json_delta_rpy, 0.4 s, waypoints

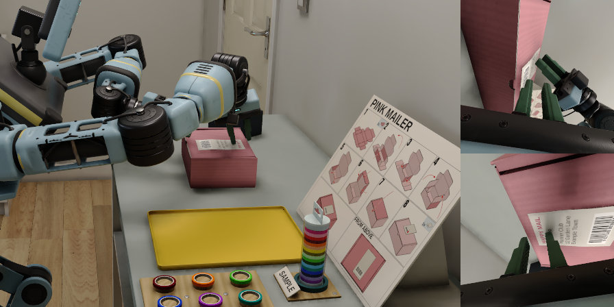R 673 -36 95, 26 38 -89, -96 5 -26, 28. L 544 -13 109, 93 -28 -22, 22 -5 97, 16. Base. Camera 330 -1576 599, 19 92 -33, 98 -19 5

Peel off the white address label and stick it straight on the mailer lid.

{"right": {"position": {"x": -36.7, "y": 2.0, "z": 11.1}, "rotation": {"roll": 0.0, "pitch": 8.2, "yaw": -0.1}, "grip": 0.26}, "left": {"position": {"x": -2.4, "y": 78.6, "z": 32.8}, "rotation": {"roll": 2.9, "pitch": 20.4, "yaw": -13.2}}, "base": {"forward": -0.1, "left": 0.0, "turn_left": 0.0}}
